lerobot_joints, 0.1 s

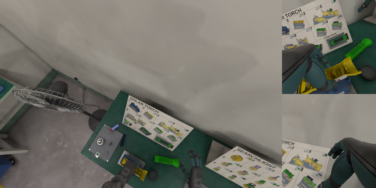R joints -67 -4 6 106 -11 45 35, 164 -240 1026, 72 26 -64, 69 -31 65, 80, tips 15 -1 124, 21 94 125, 4 95 125, -12 95 122. L joints -31 37 -63 112 -48 -37 78, 64 26 929, -10 -23 -97, -92 38 0, 21, tips 15 -22 124, 16 -71 125, 6 -45 63, -10 -43 55. Torso joints 650. Base. Head 6 69. Camera 216 6 1788, 36 4 -93, 10 -99 0
{"right_j1.pos": -66.7, "right_j2.pos": -3.9, "right_j3.pos": 6.3, "right_j4.pos": 106.2, "right_j5.pos": -11.0, "right_j6.pos": 44.5, "right_j7.pos": 35.4, "right_grip.pos": 84, "right_thumb_x.pos": 15.1, "right_thumb_y.pos": -1.0, "right_thumb_z.pos": 124.3, "right_index_x.pos": 21.4, "right_index_y.pos": 93.9, "right_index_z.pos": 125.0, "right_middle_x.pos": 4.0, "right_middle_y.pos": 94.7, "right_middle_z.pos": 125.5, "right_ring_x.pos": -12.5, "right_ring_y.pos": 94.9, "right_ring_z.pos": 121.8, "left_j1.pos": -30.9, "left_j2.pos": 37.5, "left_j3.pos": -62.6, "left_j4.pos": 111.8, "left_j5.pos": -47.8, "left_j6.pos": -37.3, "left_j7.pos": 78.3, "left_grip.pos": 21, "left_thumb_x.pos": 15.2, "left_thumb_y.pos": -22.3, "left_thumb_z.pos": 124.0, "left_index_x.pos": 15.6, "left_index_y.pos": -71.1, "left_index_z.pos": 125.3, "left_middle_x.pos": 6.3, "left_middle_y.pos": -44.6, "left_middle_z.pos": 62.9, "left_ring_x.pos": -10.1, "left_ring_y.pos": -43.2, "left_ring_z.pos": 55.5, "t1.pos": 650.4, "forward.pos": 0.0, "left.pos": 0.0, "turn_left.pos": 0.0, "pan.pos": 5.8, "tilt.pos": 68.8}

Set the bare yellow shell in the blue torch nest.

{"right_j1.pos": -66.7, "right_j2.pos": -3.9, "right_j3.pos": 6.3, "right_j4.pos": 106.2, "right_j5.pos": -11.0, "right_j6.pos": 44.5, "right_j7.pos": 35.4, "right_grip.pos": 83, "right_thumb_x.pos": 15.4, "right_thumb_y.pos": -1.2, "right_thumb_z.pos": 123.9, "right_index_x.pos": 21.4, "right_index_y.pos": 94.0, "right_index_z.pos": 125.0, "right_middle_x.pos": 4.0, "right_middle_y.pos": 94.6, "right_middle_z.pos": 125.5, "right_ring_x.pos": -12.5, "right_ring_y.pos": 95.3, "right_ring_z.pos": 121.8, "left_j1.pos": -31.2, "left_j2.pos": 37.2, "left_j3.pos": -62.3, "left_j4.pos": 111.3, "left_j5.pos": -48.7, "left_j6.pos": -37.1, "left_j7.pos": 78.9, "left_grip.pos": 6, "left_thumb_x.pos": 16.1, "left_thumb_y.pos": -35.0, "left_thumb_z.pos": 121.1, "left_index_x.pos": 17.0, "left_index_y.pos": -58.2, "left_index_z.pos": 122.6, "left_middle_x.pos": 6.3, "left_middle_y.pos": -44.1, "left_middle_z.pos": 63.1, "left_ring_x.pos": -10.1, "left_ring_y.pos": -43.3, "left_ring_z.pos": 55.4, "t1.pos": 650.3, "forward.pos": -0.1, "left.pos": -0.2, "turn_left.pos": 0.0, "pan.pos": 5.7, "tilt.pos": 68.8}
